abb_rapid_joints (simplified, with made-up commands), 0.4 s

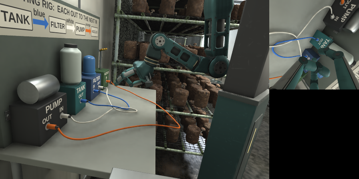R joints -50 -19 134 -2 -102 6, 296 231 145, 58 55 -60, 44 41 80, 33, tips 0 30 106, 19 11 153, -19 11 153. Torso joints 811. Base. Camera -246 669 333, 69 -67 -28, -68 -73 9
MoveAbsJ [-49.8,-19.0,133.9,-1.6,-101.9,6.1], v10, fine, tool0;
g_MoveTo 32.7;
Set_thumb [0.0,30.0,106.0];
Set_index [19.0,11.0,152.6];
Set_middle [-19.1,11.0,152.6];
Set_torso [811.0];
Set_base [0.0,0.0,0.0];

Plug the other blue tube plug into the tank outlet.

Stop;
